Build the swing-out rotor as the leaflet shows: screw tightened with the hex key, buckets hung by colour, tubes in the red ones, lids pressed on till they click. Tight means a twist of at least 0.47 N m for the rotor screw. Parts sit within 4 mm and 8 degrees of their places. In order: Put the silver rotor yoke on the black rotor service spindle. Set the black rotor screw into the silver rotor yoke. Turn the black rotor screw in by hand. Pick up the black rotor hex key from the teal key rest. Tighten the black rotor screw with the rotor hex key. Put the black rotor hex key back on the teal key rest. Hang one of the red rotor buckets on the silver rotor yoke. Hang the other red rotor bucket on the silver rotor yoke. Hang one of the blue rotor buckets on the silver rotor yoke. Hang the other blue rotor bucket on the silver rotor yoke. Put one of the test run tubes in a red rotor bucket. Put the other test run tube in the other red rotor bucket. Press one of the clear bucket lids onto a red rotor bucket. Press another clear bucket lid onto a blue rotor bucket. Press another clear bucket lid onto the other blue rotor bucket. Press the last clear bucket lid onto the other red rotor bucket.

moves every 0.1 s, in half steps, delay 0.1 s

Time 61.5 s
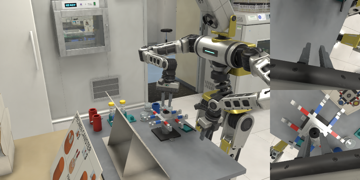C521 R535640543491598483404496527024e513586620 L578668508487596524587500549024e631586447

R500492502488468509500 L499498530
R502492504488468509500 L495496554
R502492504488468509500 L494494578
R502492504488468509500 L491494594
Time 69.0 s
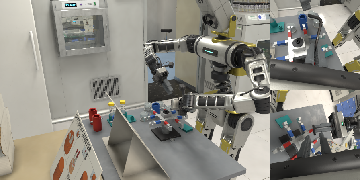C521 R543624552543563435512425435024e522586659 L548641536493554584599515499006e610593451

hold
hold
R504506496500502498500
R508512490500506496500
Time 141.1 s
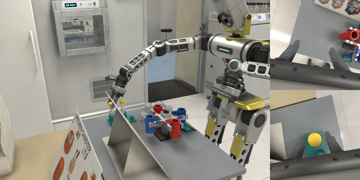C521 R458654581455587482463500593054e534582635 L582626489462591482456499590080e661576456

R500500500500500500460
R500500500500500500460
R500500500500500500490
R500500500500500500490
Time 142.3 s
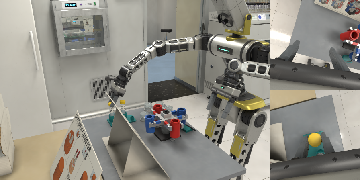C521 R458654582455587482463500593033e534582635 L582626489462591482456499590080e661576456

hold
hold
hold
hold
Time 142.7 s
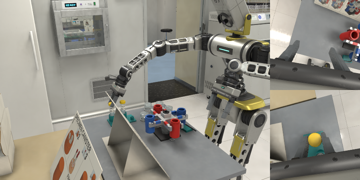C521 R458654582455587482463500593033e534582635 L582626489462591482456499590080e661576456

hold
hold
hold
R500492500
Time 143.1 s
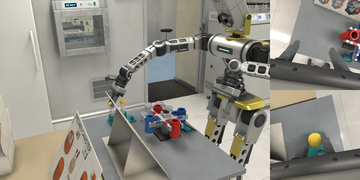C521 R458654582455587482463500593033e534582635 L582626489462591482456499590080e661576456

R500482500
R500464500500498500500
R502450498500496500500
R508442494500492500500
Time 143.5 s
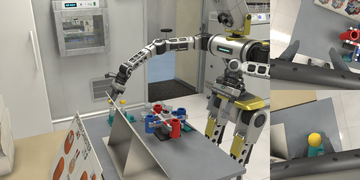C521 R458647581455587481461500592033e534578638 L582626489462591482456499590080e661576456

R519440487500490500500
R535444474500490500500
R552450461500490500500
R564454453500488498500
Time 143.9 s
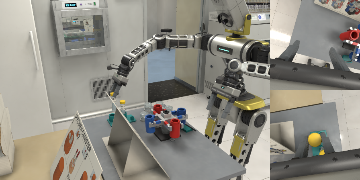C521 R465635576457587478454500589033e535571642 L582626489462591482456499590080e661576456

R573456449500488498500e504462504
R577458446500488500500e504462498
R577458444500486500500e504466494
R577462446500486498500
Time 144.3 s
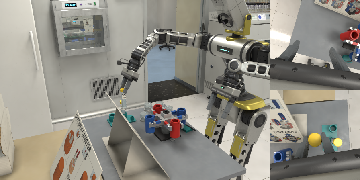C521 R482625564459587474446500584033e536563642 L582626489462591482456499590080e661577456

R577466444500488498500
R579476444500488500500
R581486442500488500500
R583494440500488500500
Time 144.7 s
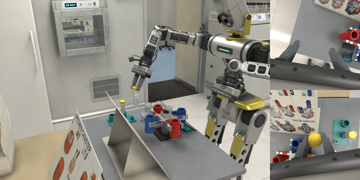C521 R499620551462587470438500578033e536559637 L582626489462591482456499590080e661577456

R583498440500486500500
R583500440500486500500
R585500440500488498500e507486448
R585500440500488498500
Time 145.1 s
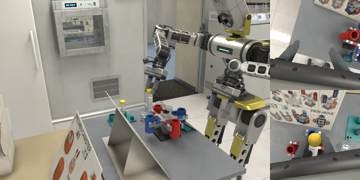C521 R518620537465588467430500572033e537556626 L582626489462591482456500590080e661577456

R583500442500488500500
R583500442500488500500
R579502444500488500500
R566508453498488500500
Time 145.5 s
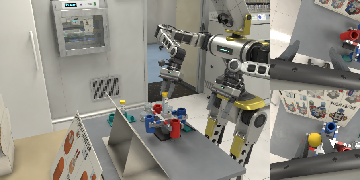C521 R536620524468588464424500565033e539556613 L582626489462591482456500590080e661577456

R550512466498492500500
R529512481500496500500
R512510491500498500500
hold
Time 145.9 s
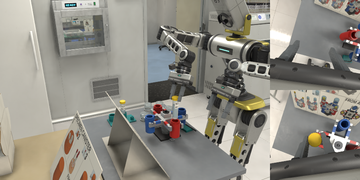C521 R543622519470587462422500562033e541557607 L582626489462591482456499590080e661577456

R500502500
hold
hold
hold
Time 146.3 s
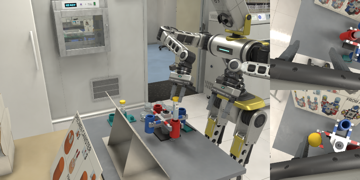C521 R543622519470587462421500562033e541557607 L582626489462591482456499590080e661577456

hold
hold
hold
hold
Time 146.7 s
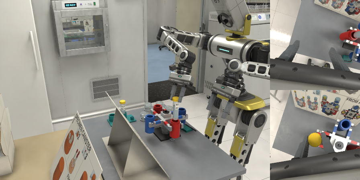C521 R543622519470587462421500562033e541557607 L582626489462591482456499590080e661577456

hold
hold
hold
hold
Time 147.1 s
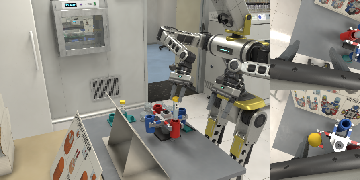C521 R543622519470587462421500562033e540557607 L582626489462591482456499590080e661577456

hold
hold
hold
hold
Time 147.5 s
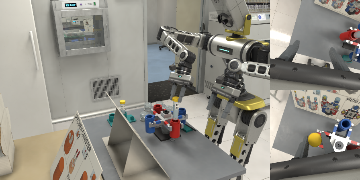C521 R543622519470587462421500562033e540557607 L582626489462591482456499590080e661577456

hold
hold
hold
R500502500
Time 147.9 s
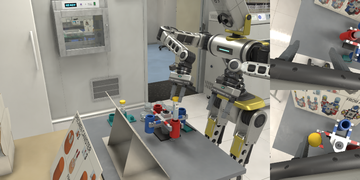C521 R543622519470587462421500562033e540557607 L582626489462591482456499590080e661577456

R500508500
R498518500
R498526500e500508494
R500540500e500514490
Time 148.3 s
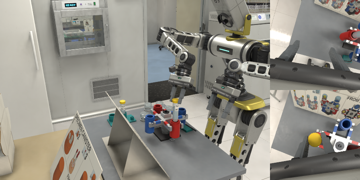C521 R543626519470587462421500562033e540559607 L582626489462591482456499590080e661577456

R500552500
R500558500
R500560500
R500552500
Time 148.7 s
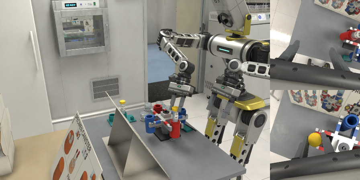C521 R543639519470587462421500562033e540565605 L582626489462591482456499590080e661577456

R500540500
R500526500
R500516500500500500515
hold
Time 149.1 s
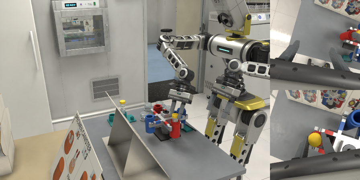C521 R543645519470587462421500562044e540570604 L582626489462591482456499590080e661577456

hold
hold
hold
hold
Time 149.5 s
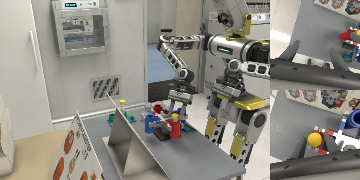C521 R543645519470587462421500562048e540570604 L582626489462591482456499590080e661577456

hold
hold
R500492500
R500482502
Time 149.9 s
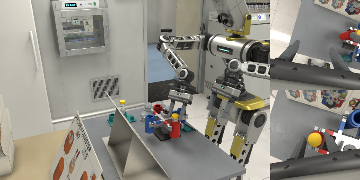C521 R543645519470587462421500562048e540569604 L582626489462591482456499590080e661577456

R496470506
R487462511500502500506
R471466529502508498500e493472530
R454476544502510498500e488476545
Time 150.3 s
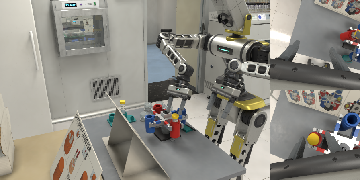C521 R540638522469588463423500564054e539564608 L582626489462591482456499590080e661577456

R437488559500512498500e485484557
R429498569500516498500e485492563
R426500572502516498500
R426500572502516498500
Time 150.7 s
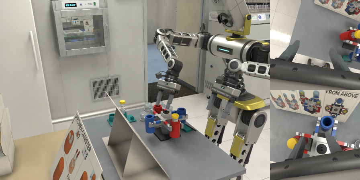C521 R525636537467588467431501572054e536562622 L582625489462591482456499590080e661576456

R424502572502516498500
R424502572502516498500
R426502572502516500500
R426502570502516500500e502502548
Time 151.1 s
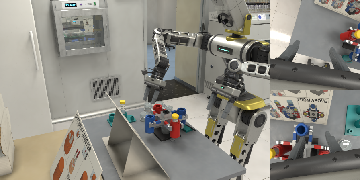C521 R509636553464589472440501580054e535563636 L582626489462591482456499590080e661576456

R426504570502516498500e504500544
R426504570500516498500e504504542
R428508571502516498500e504510538
R428510571502516498500e504510532
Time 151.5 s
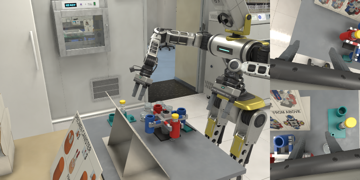C521 R493637569462590478450501587054e536564646 L582625489462591482456499590080e661576456

R429510569502516500500e505512528
R431510567502514500500e503510520
R441514557500512498500
R456516544500510500500
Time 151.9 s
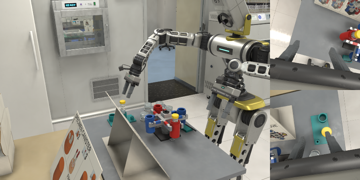C521 R478640584461591482460501592054e537567650 L582625489462591482456499590080e661576456

R473516529502508500500
R485510513
R496504502
R500502500
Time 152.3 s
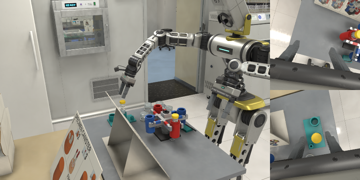C521 R474643588461591485463500593054e537569651 L582626489462591482456499590080e661576456

hold
hold
hold
hold
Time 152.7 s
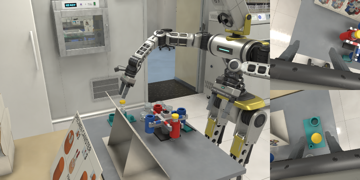C521 R474643588461591485463500593054e537569651 L582626489462591482456499590080e661576456

hold
hold
hold
hold
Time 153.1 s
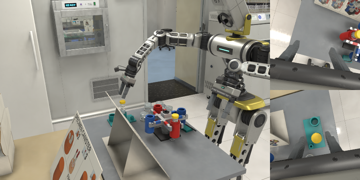C521 R474643588461591485463500593054e537569651 L582626489462591482456499590080e661576456

hold
hold
hold
hold
